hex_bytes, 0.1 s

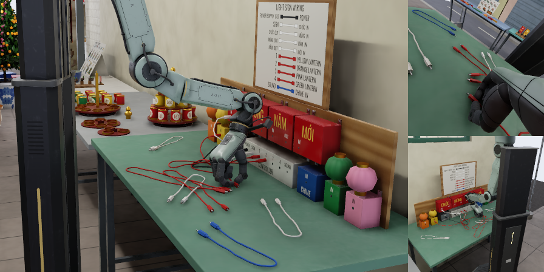R 102 547 1629, 20 98 -5, -82 14 -55, 0, tips 22 41 129, 25 68 131, 8 52 89, -13 48 79. Base. Camera 546, 0 23 97, 100 -2 0

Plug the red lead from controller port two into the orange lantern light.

800800800800800800FFB7FF8167E98067ED7F48018007EE8007FE7F1800800800
